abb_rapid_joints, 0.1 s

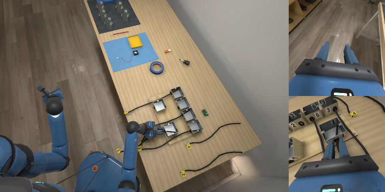R joints -27 9 102 -55 -96 -113, 545 -185 51, 46 -68 -57, -82 -57 1, 18. L joints 29 -5 141 -29 -87 -156, 378 505 162, 35 74 -57, 91 -42 0, 48. Torso joints 586. Base. Camera 278 -145 1048, 38 17 -91, 52 -85 6
T_ROB_R: MoveAbsJ [-26.8,9.3,102.1,-54.9,-96.1,-112.7], vmax, fine, tool0;
T_ROB_R: g_MoveTo 18.0;
T_ROB_L: MoveAbsJ [29.4,-4.8,141.1,-28.6,-87.2,-156.1], vmax, fine, tool0;
T_ROB_L: g_MoveTo 48.3;
Set_torso [585.9];
Set_base [0.0,0.0,0.0];

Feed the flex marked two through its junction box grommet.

T_ROB_R: MoveAbsJ [-26.8,9.4,101.8,-55.2,-96.0,-112.8], vmax, fine, tool0;
Set_base [-0.1,0.1,0.0];
